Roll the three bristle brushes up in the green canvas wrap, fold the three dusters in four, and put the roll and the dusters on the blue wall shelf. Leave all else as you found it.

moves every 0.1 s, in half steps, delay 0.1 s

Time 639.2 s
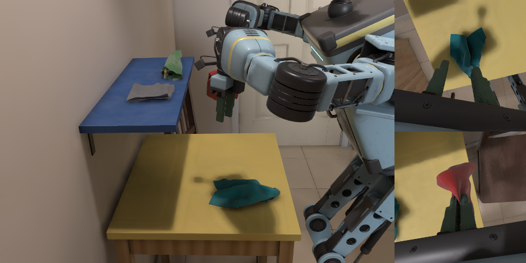C525 R519608607474597503510500599004e569566673 L514606504490599501557505582037e543560430

R492450542
R490452540502498502500
R486454539e518480509
R483456537500498502500
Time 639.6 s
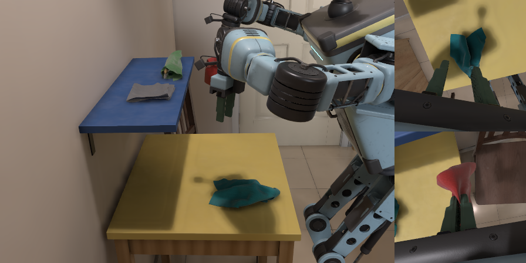C525 R518597616473596502509500600004e574564676 L514606504490599501557505582037e543560430

R483460533500498502500
R479462529
R475466527500498502500
R469466525500498504500
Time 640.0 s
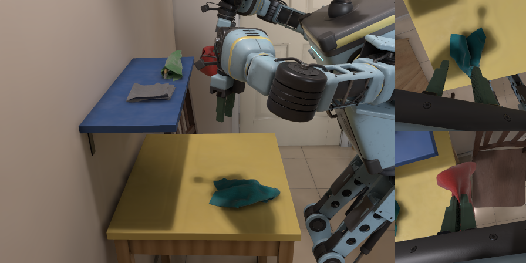C525 R513587624472596502508500600004e576560677 L514606504490599501557505582037e543560430

R461466526
R451468524
R445470522502500502500
R439474520
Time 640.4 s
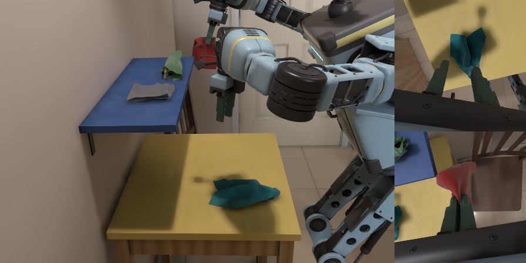C525 R506581629470595502507500600004e574559676 L514606504490599500557505582037e543560430

R437478519500500504500
R437484515
R436490511500500504500
R436496507e471488469
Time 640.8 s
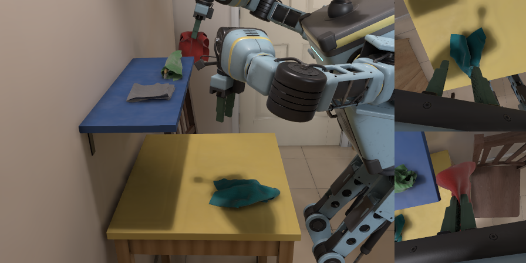C525 R491576633469595502507500600004e566556669 L514606504490599500557505582037e543560430

R436500505500500504500
R434498503500500506500
R434504503
R434500503500500504500
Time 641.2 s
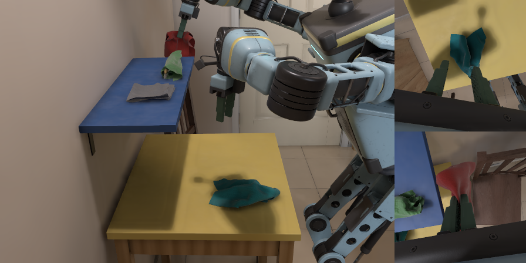C525 R478576634467594502507500600004e560555663 L514606504490599500557505582037e543560430

R436500503500500504500
R440500502502500504500
R444502498502500504500
R447502486500500504500
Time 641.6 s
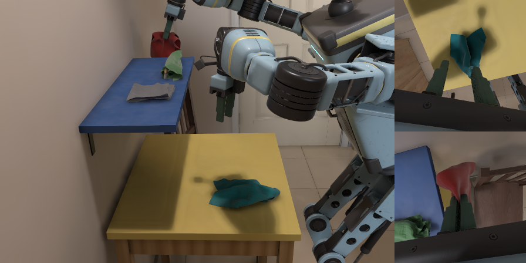C525 R465576634465593503507500600004e553553654 L514606504490599500557505582037e543560430

R453504470500500504500
R462506453500500504500
R472506443
R484506441500500502500
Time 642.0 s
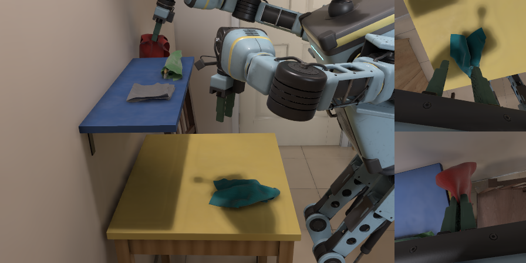C525 R455577629462593503507500600004e546552643 L514606504490599500557505582037e543560430

R492508440
R496510438
R495510436
R495510436
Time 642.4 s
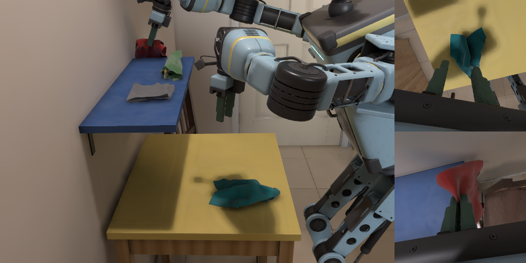C525 R452579614461592503508500600004e542553634 L514606504490599500557505582037e543560430

R496510438
R496508438
R496508438
R496510438
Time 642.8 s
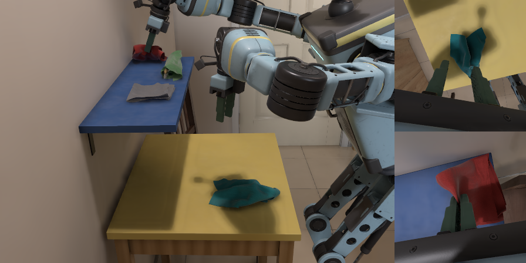C525 R451581601461592503507500600004e540553626 L514606504490599500557505582037e543560430

R496512442
R496512450
R498514458
R499512468
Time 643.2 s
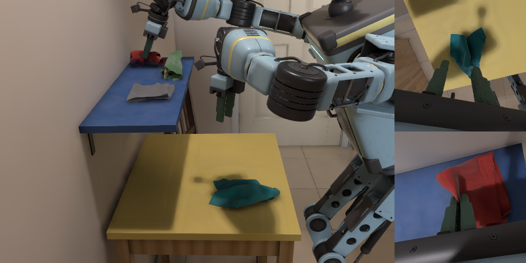C525 R450583589461592503508500600004e538554619 L514606504490599500557505582037e543560430

R499510480
R500506490
hold
hold
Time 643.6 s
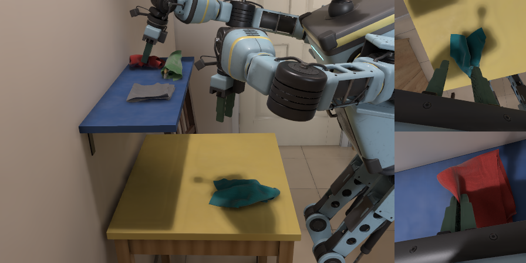C525 R450585585461592503507500600004e538554617 L514606504490599501557505582037e543560430

R498500496
R498504492500500498500
R498508488
R500512488500500498500
